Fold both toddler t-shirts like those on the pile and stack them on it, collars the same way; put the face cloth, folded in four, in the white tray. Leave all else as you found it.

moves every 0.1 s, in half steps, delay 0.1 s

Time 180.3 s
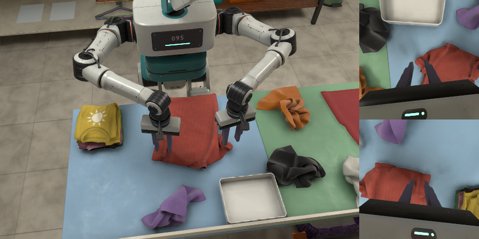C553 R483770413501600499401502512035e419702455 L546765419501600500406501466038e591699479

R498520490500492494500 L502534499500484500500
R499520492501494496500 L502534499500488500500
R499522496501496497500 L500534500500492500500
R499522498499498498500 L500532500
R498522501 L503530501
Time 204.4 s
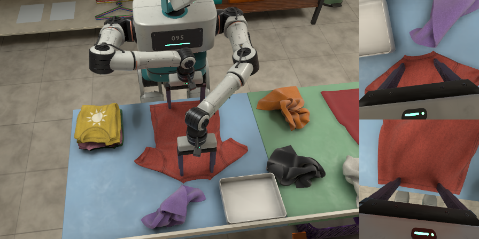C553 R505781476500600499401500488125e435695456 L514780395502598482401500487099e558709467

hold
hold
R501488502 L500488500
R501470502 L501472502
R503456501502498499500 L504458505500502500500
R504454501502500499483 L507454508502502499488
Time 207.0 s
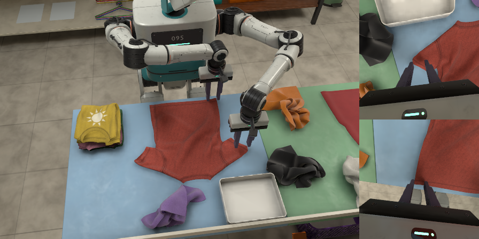C553 R534776481500600500401500487033e462695462 L558774421500600501401500488038e599704483

hold
hold
R502500499501500502500 L506502500
R504502499 L513508500499500503500
R506504498499500503500 L517514500
R505506496499500504500 L517516500499500504500
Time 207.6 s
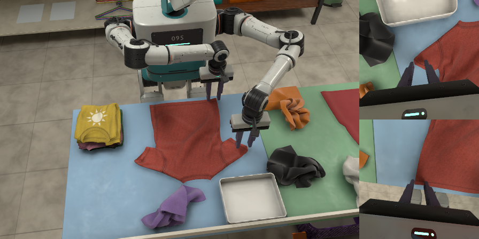C553 R535777481499600500401499487033e464696462 L560775421499600500401499488035e601705484

R505510496499500504500 L511518500
R504514499 L506520500499500503500
R500514500 L502518499
R500512500 L500514500
R500508500
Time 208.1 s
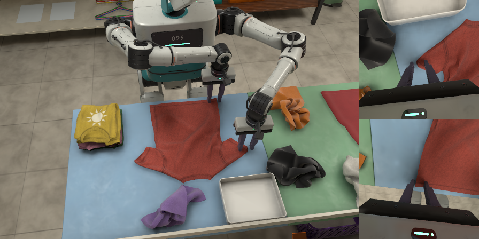C553 R535780481497600500401497487033e466697462 L562780421497600500401497488035e603708485

L500502500
hold
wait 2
R500504500 L500502500
R500506500 L500504500
R500508500
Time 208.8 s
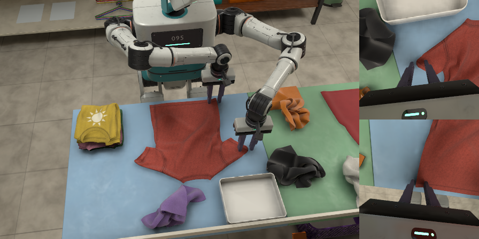C553 R535781481497600500401497487033e466698462 L562780421497600499401497489035e603708485

R500508500 L500504500
hold
hold
L500504500
R500506500
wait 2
R498506501500500500494 L498506501502500499493
R494506500 L496504499
R491506499500500500487 L491504499500500500486
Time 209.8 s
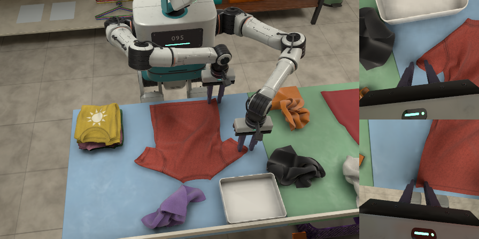C553 R535781481497600500401497488033e466698462 L562781421497600500401497488035e603708485

R491506499 L491506499
R493506498500500500488 L494506500500500500491
R493506498 L493506498
R493506498500500500493 L494506500502500499494
R490506497500500500493 L491506499502500499494
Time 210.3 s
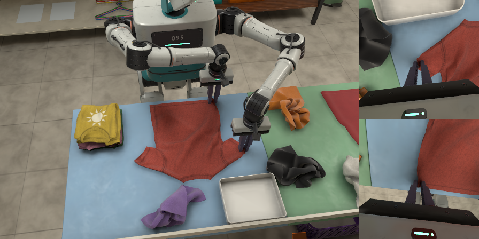C553 R533781481496600500401496488006e465698462 L560781420496600499401496488004e602708484

R493506498 L494506500
R493506498 L496506499
hold
hold
L498506501
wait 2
R497504499
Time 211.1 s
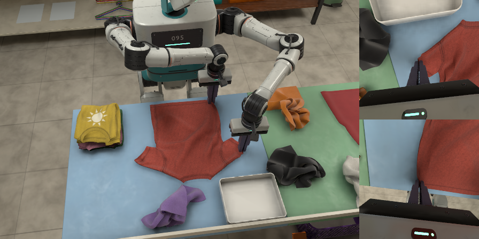C553 R532781480497600500401497488005e463697461 L559780420497600500401497488003e601708484

R497502499 L500504500
R500500500 L500500500
R500498500 L500498500
R500496500500500500495 L500498500
L502496499
R500498500
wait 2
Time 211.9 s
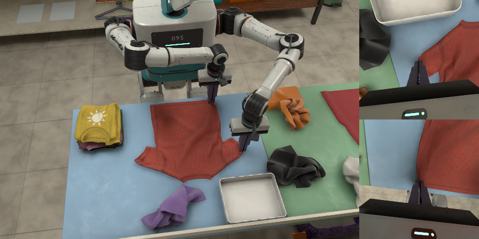C553 R532780480497600500401497488004e463697461 L559780420497600500401497488003e601708484

hold
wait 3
Le507516502
Le506526500
R500500500 L500500500e506528500
R500498500501500497500 L500492500499498498500e503510501
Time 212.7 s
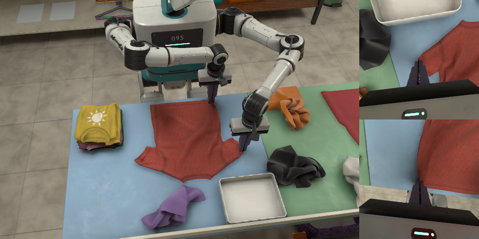C553 R532780480497600500401497488003e463697461 L559780420497600500401497488003e602710484

R498496501501500496500 L498482501499500496500
R497492499501500491500 L496470499497500492500
R497490499502500487500 L493464498497500491500
R496490499502500487500 L489462500497500491500e483468494
R496490499502500487500 L487460498497500491500e478464493
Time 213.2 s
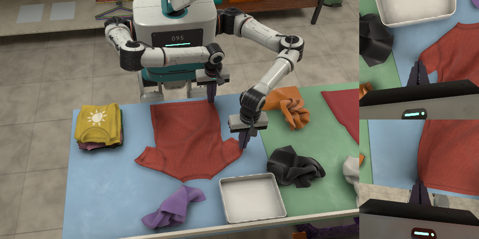C553 R531778480504600501401505488003e457696459 L558773420502600498401502488003e599707483

R494490500503500486500 L485460499496500489500
R494490500503500486500 L480462499498500490500
R494490500502500487500 L473464497497500492500
R491490499500500489500 L468464495497500492500
R489492498502500489500 L464468496497502492500
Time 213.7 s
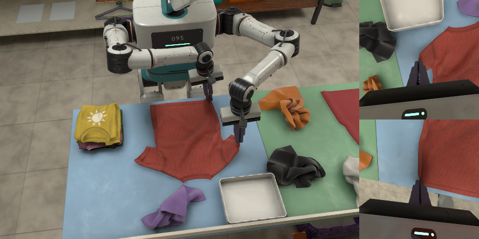C553 R530775480516599502402516488003e448696457 L553763420510599495401510488003e594701481

R489492498502500489500 L462472495497502492500
R489494500502500489500 L462480495497500492500
R489496500500500489500 L460482495495500493500
R489496498500498489500 L457484494495502493500
R489494500502498489500 L456486495497502492500
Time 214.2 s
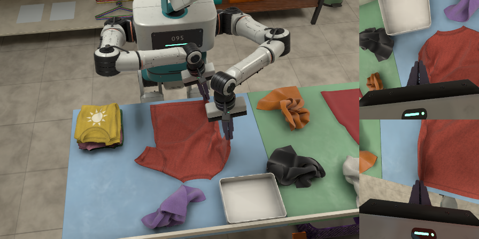C553 R527774480527596503404527488003e438697455 L543756418517598492402516488003e584696477

R489496498503500490500 L456490495497500492500
R488498496502500489500 L456494495495500493500
R487500498500500489500 L456498495495500493500
R487500498500500489500 L453502494497502492500
R487502498502500489500 L453506494497502492500
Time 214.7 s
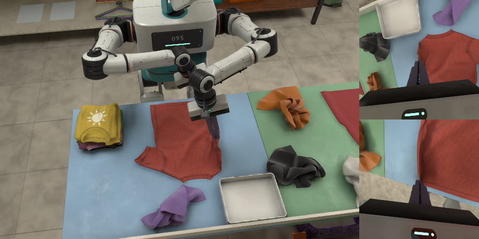C553 R523773479537593505408537488003e427700455 L530754417524596489403523488003e571694473

R487502498502500489500 L456510495495502493500
R489502498500500489500 L457512494495502493500
R489502500500500489500e468508505 L457514494495502493500
R489504500502500489500 L457520494495500493500
R489506498502500489500 L460524495497502492500
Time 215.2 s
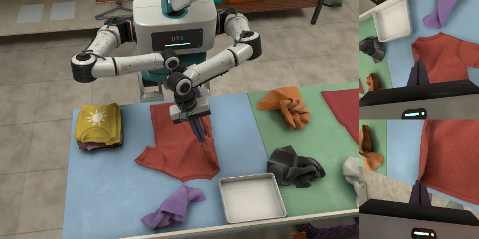C553 R520773479546589506412546488003e417704455 L518756415531594485405529489003e557695471

R489506498502500489500 L463528497497502492500
R491506499502500489500 L464530496495502493500
R491508499502500489500 L471534496495502493500
R493508498502500489500 L477536496495502493500
R496508499502500487500 L480538497497502492500
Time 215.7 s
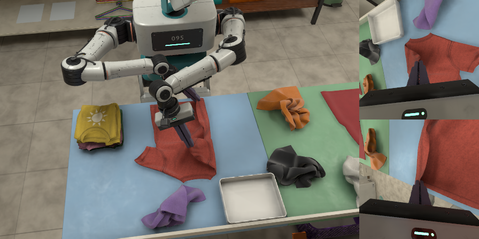C553 R517775479556583507418556489003e407710457 L508764414537591482407536489003e544700470

R496510499500500487500 L482540498497502491500
R496510499500500489500 L487540498495502493500
R498508501501500491500 L491536499496502495500
R498506501502500493500 L496528499498502494500
R497504499501500496500 L496520501
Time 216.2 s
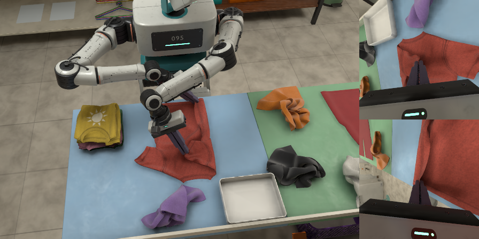C553 R516777479564576508424565490003e400716459 L504775413543587478410542489003e537706469

R500502500501500497500 L498510501
hold
hold
hold
Le502514495
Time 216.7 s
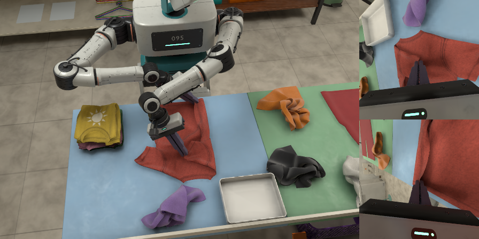C553 R516778478566575509426566490003e398718460 L503778414545587478411543489003e535707469

Le504526494
Le508530493
Le508540493
R497500499499500498500e494498502 L499502498e502536495
R494500500501500496500 L493502498499500498500
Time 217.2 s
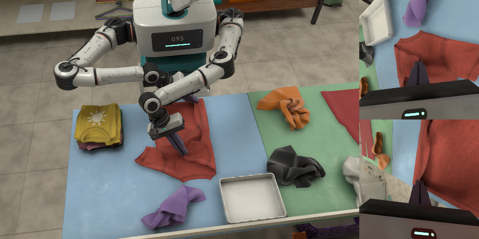C553 R516778478566575509426566490003e398718460 L503778414544587478410543489003e537714468

R491502499501500496500 L490504502
R491502499501500496500 L490506502
R493500498501500496500 L491502499
hold
hold
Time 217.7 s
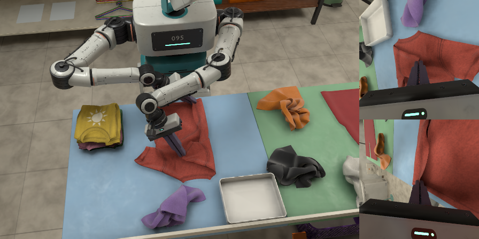C553 R514778478569572509429569491003e394719462 L501778413545586478411544489003e534716468

R500500500
hold
R500498500500500500510 L500500500501500502506
R500496500499500503507 L498498501
R500496500499500504515 L496496499499500504515
R502494499499500504500 L496494499
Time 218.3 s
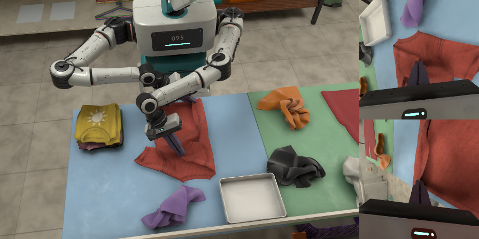C553 R514778478568573509428568490003e394719462 L501778414544587478410543489003e535716468

R502494499499500504500 L497496499499500504500
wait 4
L500500500
hold
hold
R496500499499500503500 L493500498499500504500
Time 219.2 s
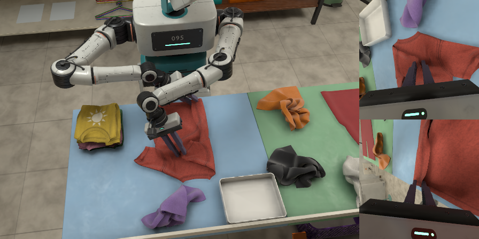C553 R514777478566575509426567490018e396717461 L500777413542588478409540489018e536716468

R489500500499500504500 L487500498499500509500
R482498498499500509500 L480498499499500515500
R478494497498500511500 L476496498499500520500
R477492496498500513500 L476494498498498524500
R475490496499500515500 L480492499499498526500
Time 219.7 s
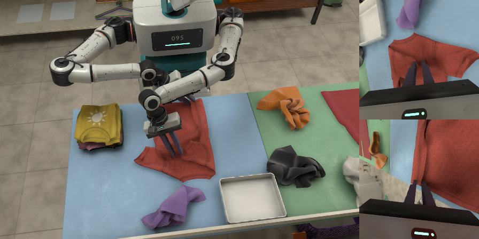C553 R511776478561578508422562489018e395714462 L496777413532592477405531489018e539715468

R476488498499500520500 L490488502500500523500
R478486497496500525500 L497484503503500520500
R482484496497500527500 L501480508504500518500
R482482496497500527500 L500476511504500516500
R484480497496500525500e539452496 L500474513501500515500
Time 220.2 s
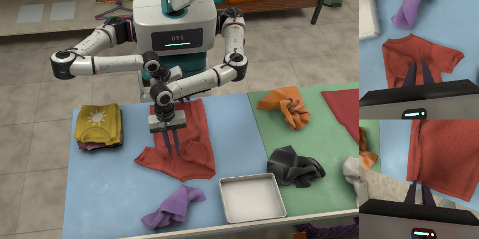C553 R504773477545589506412545489018e400705461 L494773414513597478401511488018e550715466

R487480498497500522500 L503474514502500512500
R490484497500500517500 L506478511503500509500
R493488498500500511500 L503484508502500506500
R497492499498500507500 L501492504
L501498502501498502500
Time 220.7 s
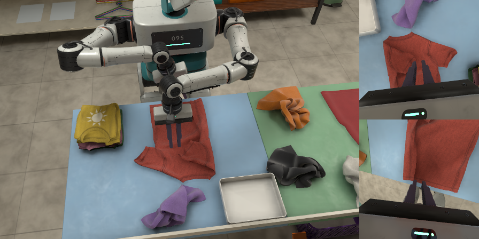C553 R501768476528596504405529488018e408696460 L494767417503598479401500488018e557713466

L500500500
L500500500500500500500
R496500501500500500503 L502500499
R482498498 L513498502
R466492493499500504507 L527496505503500501504
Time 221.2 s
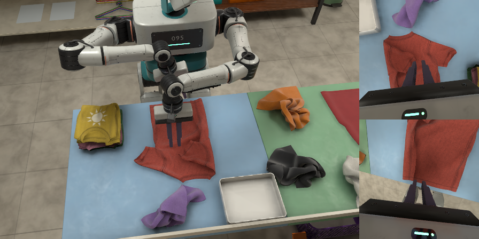C553 R501767476527596504404527488018e409695460 L494766417502598479401500488018e558713466

R445486490500500506500 L542492510504500501500
R431482487499500509511 L554490514506500500508
R420482480498500511500e441500532 L556488520506500500500
R419480476498500513505e443496536 L558488524509500501511
R422480473500500513500e451498535 L551490528509500501500
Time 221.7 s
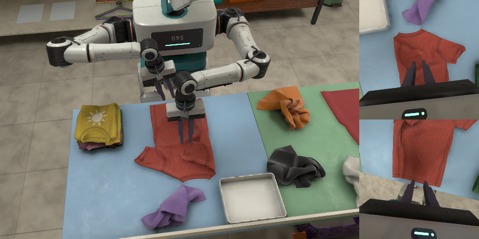C553 R483763472520598502403520487035e393696469 L508764421502599484401500488029e572713469

R427484469498500513505 L543492531508500499504
R435486468498500513500 L529492534508500499500
R443488466498500513500 L517492536509500501500e526480512
R450490456500500511500 L506494545509500501500
R456490448498500507500 L496496555506500500500
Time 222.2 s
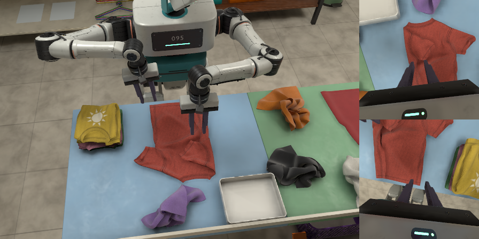C553 R466759464510599502401510487039e385697474 L516762429501600490401499488033e580711471

R460492431498500505500 L487496571506500500500e514484508
R464494419499500504500 L485496586507500502500e515472512
R470494411499500504500 L483496593507500502500e514482510
R477496408498500505500 L483498593509500501500e506492504
R486496414498500505500 L482498585508500499500
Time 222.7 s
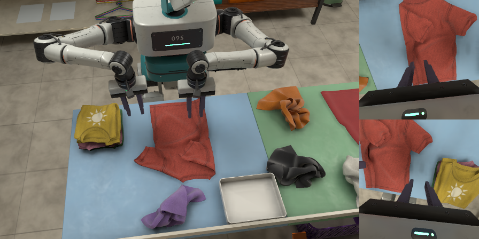C553 R456757445506600502401506487039e384700474 L513761449500600495401499488033e584707474

R494498419 L480500573506500500500
R502504429 L469502554
R509508437e536494476 L453504541504500499500
R512514440 L433508531
R515518441 L415514524
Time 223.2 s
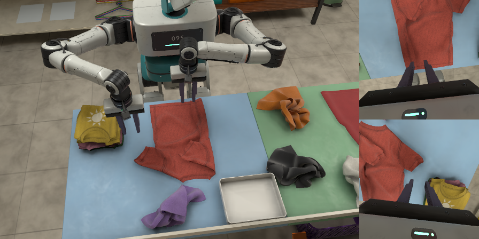C553 R454757424504600502401504487039e392700467 L505761467501600499401501488033e579705472

R515526448 L405518520501500497500
R515530452 L406522515
R511532460498500501500 L412526511
R512534468 L424530507500500500500
R511540477 L441540502
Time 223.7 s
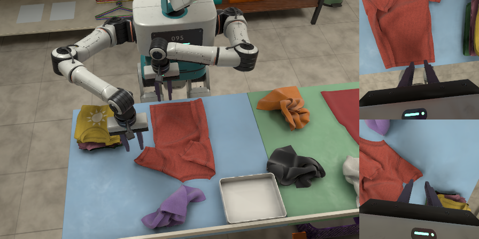C553 R458764411503600502401503487039e401703461 L481766472503600500401503488033e554705468

R507544485 L458548501
R507538489 L473544501
R504528494 L481534501
R502516499 L489520500
R500506500 L497506499
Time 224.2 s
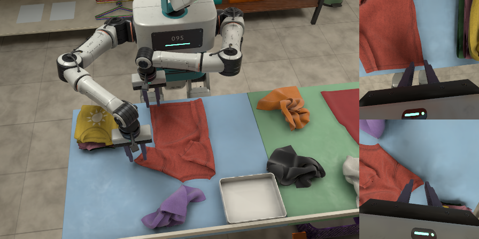C553 R460774407503600501401503487039e404707459 L470777473504600501401504488033e542710468

hold
hold
R500504500 L502502499
R500510500 L502504499
R499518503 L502508499
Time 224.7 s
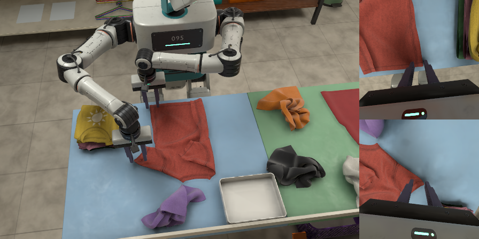C553 R460775407503600501401503487039e404708458 L470778473503600500401503488033e543711468

R497522503 L504510499
R499518503 L504508499
R501514502 L502506499
hold
hold
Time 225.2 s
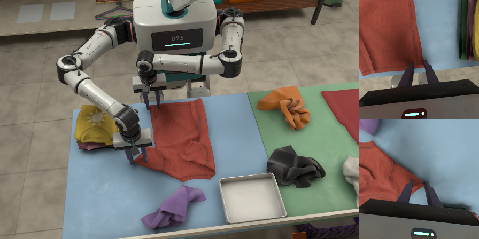C553 R460780407503600501401503487039e403710458 L471780473503600500401503488033e543712467

hold
hold
R499502498 L500502500
hold
R500504500 L500502500
L500502500
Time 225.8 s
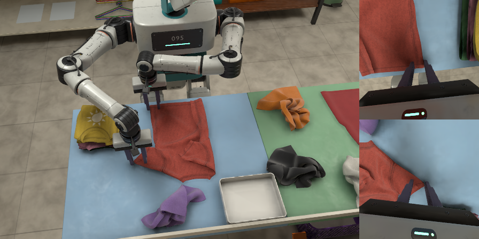C553 R460781407503600501401503487039e403710458 L471780473503600500401503488033e543712467

R500504500
L500504500
hold
R500506500
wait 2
R503504501500500500490 L502502499500500500493
R507506502 L506504500
R511506502500500500490 L509504501500500500490
R511504502 L509504501500500500493
R509504501500500500490 L506504500502500499490
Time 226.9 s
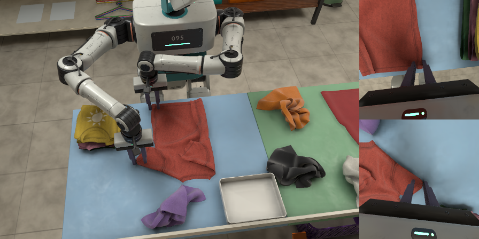C553 R461781407503600500401503487030e404710458 L472781473503600500401503488023e544712467

R509506501500500500490 L506504500
R509506501500500500490 L508504499500500500493
R509506501502500499490 L511504500500500500494
R506506500502500499490 L508504499500500500495
R504506501500500500492 L504504501
